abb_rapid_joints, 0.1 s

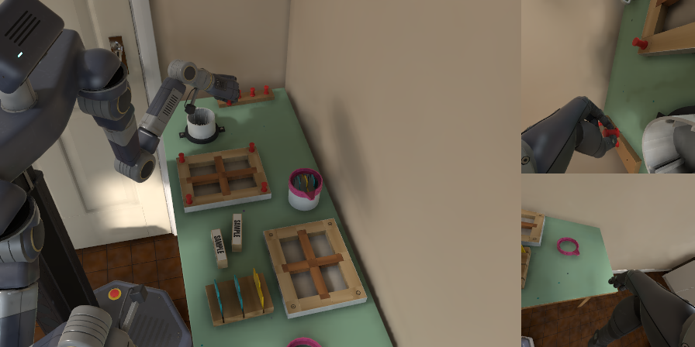R joints 73 45 -47 119 48 -108 21, 406 -335 183, -8 16 -98, 97 -20 -11, 96, tips 15 -12 123, 21 106 124, 4 106 125, -13 107 122, -28 104 102. L joints 84 15 -13 106 26 -77 -74, 272 617 86, -4 57 -82, -100 -8 0, 1, tips 15 -34 124, 17 -56 126, 6 -44 66, -10 -41 58, -21 -41 53. Torso joints 584. Base. Camera 643 -655 1163, -14 66 -73, 98 22 2
T_ROB_R: MoveAbsJ [72.6,44.8,-47.3,118.6,47.7,-108.0,21.5], vmax, fine, tool0;
T_ROB_R: g_MoveTo 96.0;
T_ROB_R: Set_thumb [15.0,-12.1,123.1];
T_ROB_R: Set_index [21.1,105.7,124.2];
T_ROB_R: Set_middle [4.0,106.3,125.3];
T_ROB_R: Set_ring [-12.5,106.7,121.6];
T_ROB_R: Set_little [-28.2,104.4,102.2];
T_ROB_L: MoveAbsJ [84.5,15.5,-12.6,106.4,25.7,-76.7,-73.7], vmax, fine, tool0;
T_ROB_L: g_MoveTo 1.4;
T_ROB_L: Set_thumb [14.6,-33.7,124.2];
T_ROB_L: Set_index [16.8,-56.3,125.9];
T_ROB_L: Set_middle [6.1,-43.9,65.9];
T_ROB_L: Set_ring [-9.6,-41.1,58.1];
T_ROB_L: Set_little [-21.5,-40.5,53.2];
Set_torso [584.2];
Set_base [0.0,0.0,0.0];

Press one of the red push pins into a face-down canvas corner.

T_ROB_L: MoveAbsJ [80.8,10.9,-14.7,113.7,23.0,-78.5,-69.9], vmax, fine, tool0;
T_ROB_L: g_MoveTo 0.4;
T_ROB_L: Set_thumb [16.1,-46.1,120.4];
T_ROB_L: Set_index [17.8,-44.9,121.5];
T_ROB_L: Set_middle [6.1,-43.9,64.3];
T_ROB_L: Set_ring [-10.2,-41.8,56.0];
T_ROB_L: Set_little [-21.4,-41.2,51.5];
